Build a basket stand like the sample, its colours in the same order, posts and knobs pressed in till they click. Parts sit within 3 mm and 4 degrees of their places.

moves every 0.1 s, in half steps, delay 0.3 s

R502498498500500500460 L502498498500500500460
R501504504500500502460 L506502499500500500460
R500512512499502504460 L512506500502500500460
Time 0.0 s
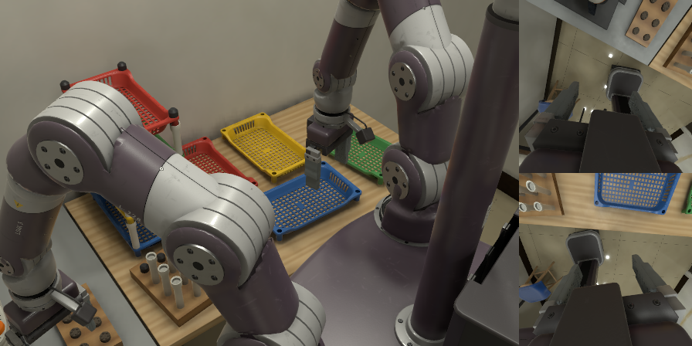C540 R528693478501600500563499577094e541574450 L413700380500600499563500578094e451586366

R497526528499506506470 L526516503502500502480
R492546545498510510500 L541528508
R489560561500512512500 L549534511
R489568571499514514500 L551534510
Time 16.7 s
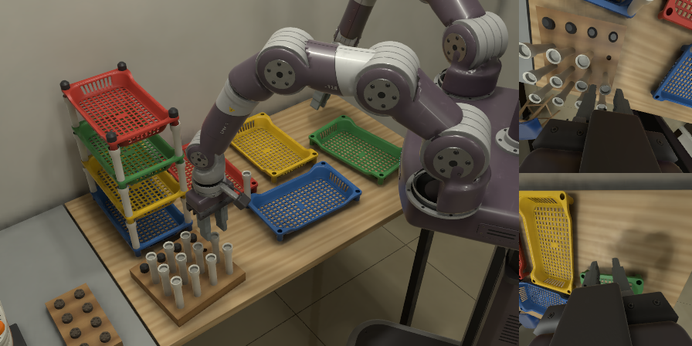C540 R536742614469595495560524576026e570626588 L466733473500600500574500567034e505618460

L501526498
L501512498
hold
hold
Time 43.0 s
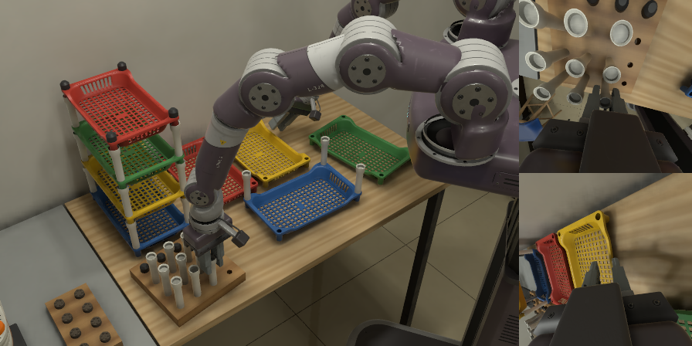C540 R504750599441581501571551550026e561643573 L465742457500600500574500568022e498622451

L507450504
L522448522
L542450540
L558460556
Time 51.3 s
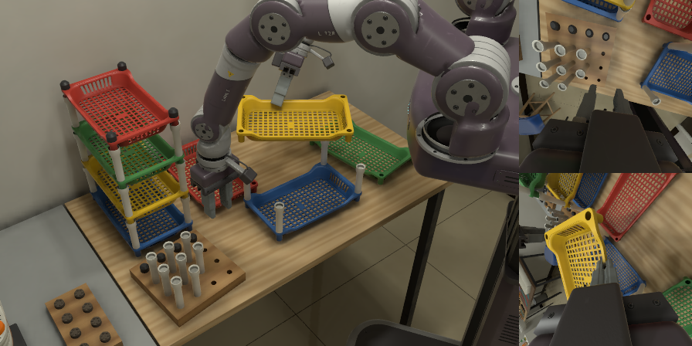C540 R503703555467582452499550587005e551595563 L469718476499600500574500568034e504600463

R511542444500464500500
R511548449500466500500
R509548455498468499500
R509544464500470500500
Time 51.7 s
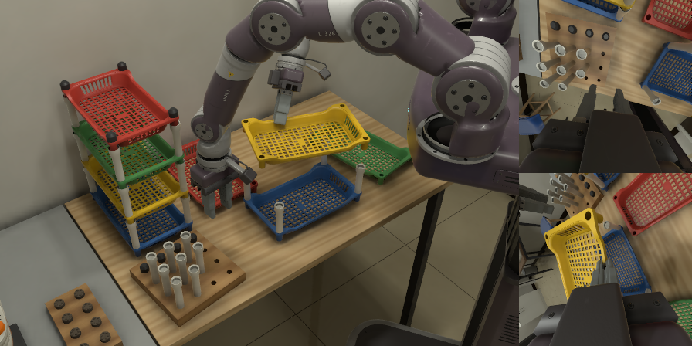C540 R505709540483582445472550582005e544603556 L469718476499600500574500568034e504600463

R506534473500480500500
R505524482500492500500
R505512491
hold
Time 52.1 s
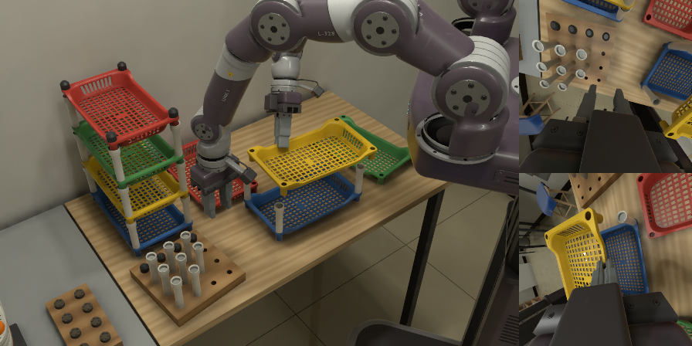C540 R506719532496581442455550574005e540611552 L469718476499600500574500568034e504600463

hold
hold
hold
hold
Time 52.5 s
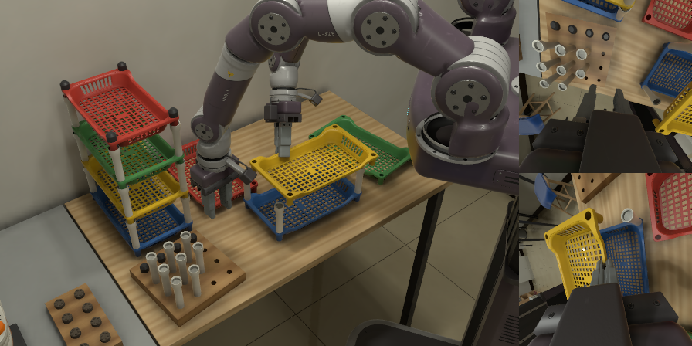C540 R507722529498581442452550572005e539615551 L469718475499600500574500568034e504600463

L503498502
R502496501
L502498501
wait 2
B501500500
B507496500
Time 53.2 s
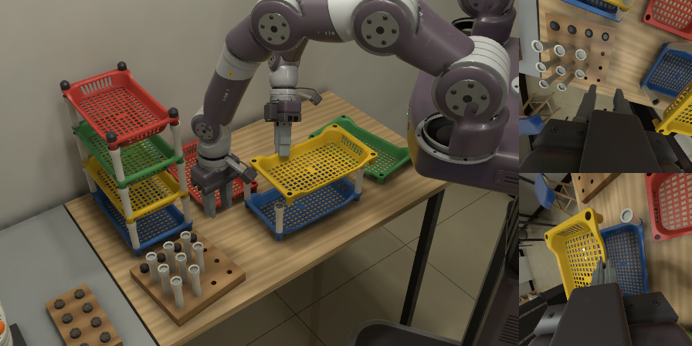C540 R506722530498581442452550572005e539615551 L469718476499600500574500568034e504600463

B515491500
B518489500
L498502508498500499500 B513493500
hold
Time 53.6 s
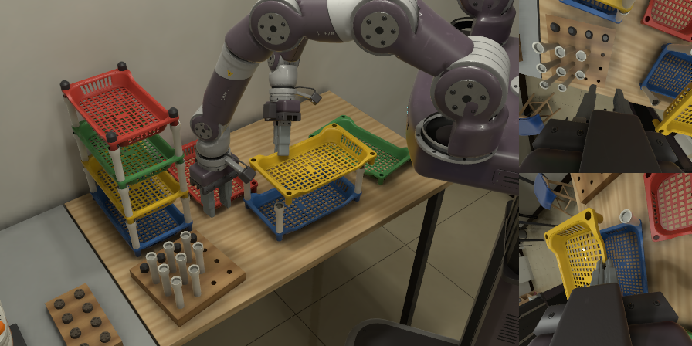C540 R506722530498582442452550572005e538615552 L468717477499600501574500568034e503600464

hold
hold
hold
hold
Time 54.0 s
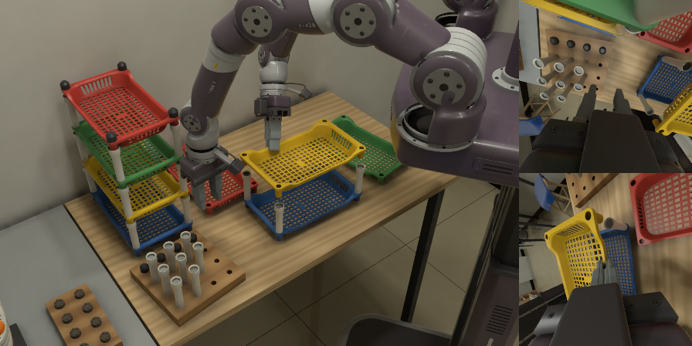C540 R501723536498581441452551572005e534615557 L463718483500600500574500568034e499600469

hold
hold
hold
R506496497
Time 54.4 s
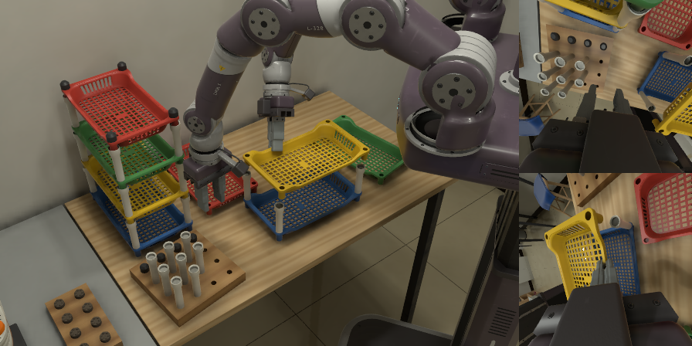C540 R502722535498581442452550572005e534615556 L465718481500600500574500568034e499600469

R504496497
R497496498 L497502496
R488494498 L490510494
R472496496 L474524485
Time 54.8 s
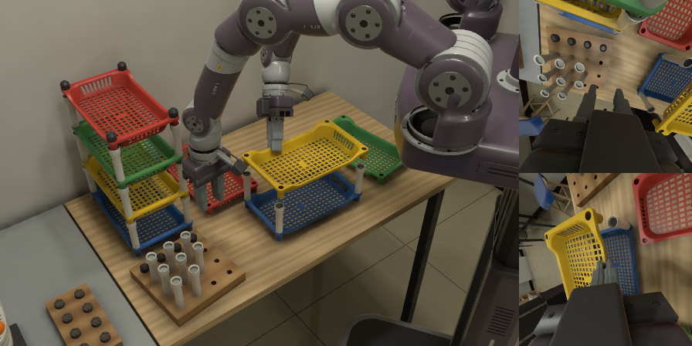C540 R502722535498581442452550572005e534614556 L464718481500600500574500568034e499600469

R460496494 L460534477
R463498493499500502500 L454542472
R473500494 L454542472
R488500498 L464534478
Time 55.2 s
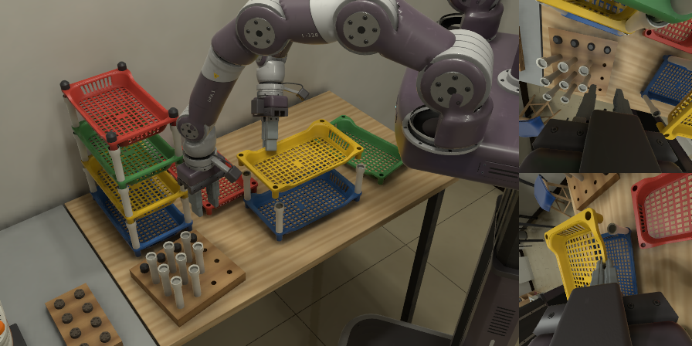C540 R497722535498581442452550572005e533615556 L460722479500600500574500568034e498604468

L477520485
R503498499 L489508491
hold
hold
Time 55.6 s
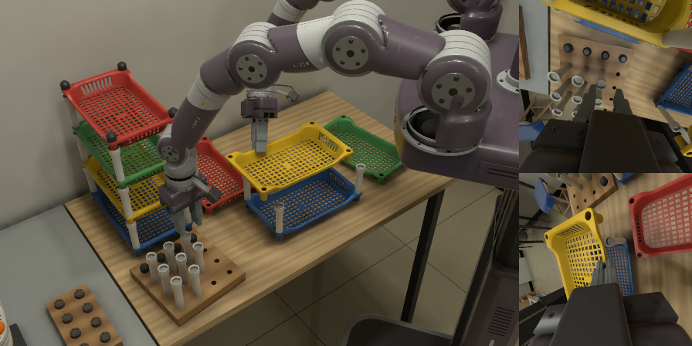C540 R492722534498581442452550572005e532619554 L451730474500600500574500568034e494617463

hold
hold
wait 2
R511500504
R521502507499500497500
